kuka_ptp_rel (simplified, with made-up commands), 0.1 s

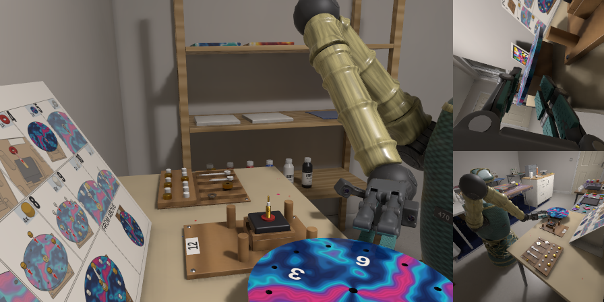R joints 138 6 52 132 -3 65 56, 598 244 48, 71 71 -1, -1 -1 -100, 36. Torso joints 247. Camera 889 598 284, -23 -94 -25, -97 24 -2

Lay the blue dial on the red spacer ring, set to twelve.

PTP_REL {A1 -0.20, A2 -0.20, A3 0.03, A4 -0.89, A5 -0.02, A6 -0.61, A7 0.00}
